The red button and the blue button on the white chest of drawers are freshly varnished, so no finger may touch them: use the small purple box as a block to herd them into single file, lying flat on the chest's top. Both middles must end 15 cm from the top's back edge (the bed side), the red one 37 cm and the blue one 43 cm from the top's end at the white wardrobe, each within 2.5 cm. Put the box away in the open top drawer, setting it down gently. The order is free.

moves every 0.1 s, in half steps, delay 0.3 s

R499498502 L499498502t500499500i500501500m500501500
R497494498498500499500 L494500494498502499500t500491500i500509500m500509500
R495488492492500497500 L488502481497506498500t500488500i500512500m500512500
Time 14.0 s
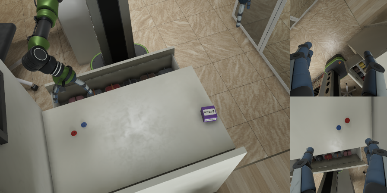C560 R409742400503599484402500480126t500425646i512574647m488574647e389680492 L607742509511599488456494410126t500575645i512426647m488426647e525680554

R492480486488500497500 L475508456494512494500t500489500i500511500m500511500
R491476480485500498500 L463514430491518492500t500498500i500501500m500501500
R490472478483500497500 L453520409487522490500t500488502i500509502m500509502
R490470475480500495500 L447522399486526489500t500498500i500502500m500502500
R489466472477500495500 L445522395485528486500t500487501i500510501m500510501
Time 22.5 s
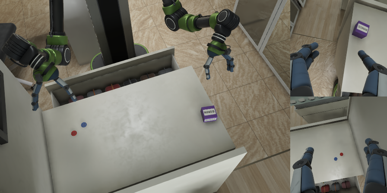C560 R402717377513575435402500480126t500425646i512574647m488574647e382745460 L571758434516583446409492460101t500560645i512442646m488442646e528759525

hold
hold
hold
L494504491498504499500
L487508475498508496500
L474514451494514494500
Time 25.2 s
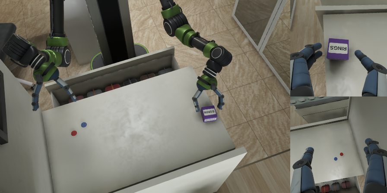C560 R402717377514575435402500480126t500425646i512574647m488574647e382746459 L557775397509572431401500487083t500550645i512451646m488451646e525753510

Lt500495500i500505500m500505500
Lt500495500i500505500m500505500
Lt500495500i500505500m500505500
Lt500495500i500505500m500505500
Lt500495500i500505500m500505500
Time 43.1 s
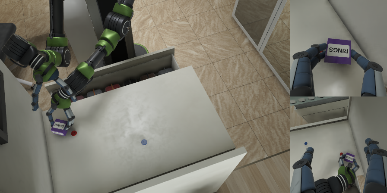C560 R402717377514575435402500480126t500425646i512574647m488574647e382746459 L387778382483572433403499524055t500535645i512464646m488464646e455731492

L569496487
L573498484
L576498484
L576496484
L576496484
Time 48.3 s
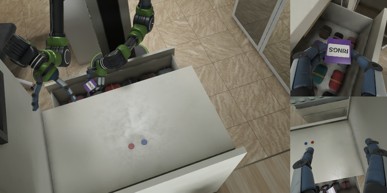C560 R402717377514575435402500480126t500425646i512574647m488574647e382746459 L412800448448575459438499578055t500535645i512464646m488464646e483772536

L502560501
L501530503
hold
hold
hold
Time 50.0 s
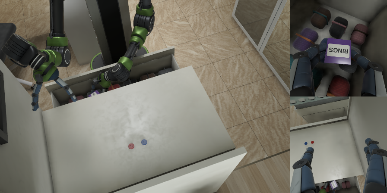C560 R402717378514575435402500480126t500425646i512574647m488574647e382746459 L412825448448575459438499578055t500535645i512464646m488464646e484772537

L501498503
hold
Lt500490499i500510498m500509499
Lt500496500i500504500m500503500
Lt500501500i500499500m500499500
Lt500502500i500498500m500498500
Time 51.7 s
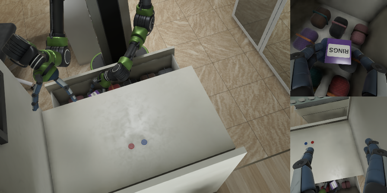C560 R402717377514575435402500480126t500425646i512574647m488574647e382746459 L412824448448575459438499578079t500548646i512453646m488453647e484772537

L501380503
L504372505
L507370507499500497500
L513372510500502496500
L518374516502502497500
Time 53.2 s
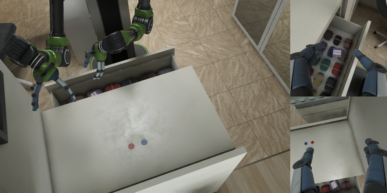C560 R402717377514575435402500480126t500425646i512574647m488574647e382746459 L417771452451578461438500578079t500548646i512452646m488453647e482770531

hold
hold
hold
hold
hold
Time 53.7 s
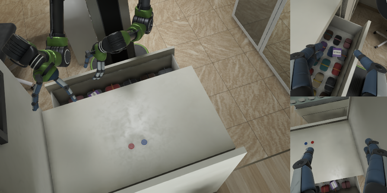C560 R402717377514575435402500480126t500425646i512574647m488574647e382746459 L417771452451578461438500578079t500548646i512453646m488453647e482770531

done
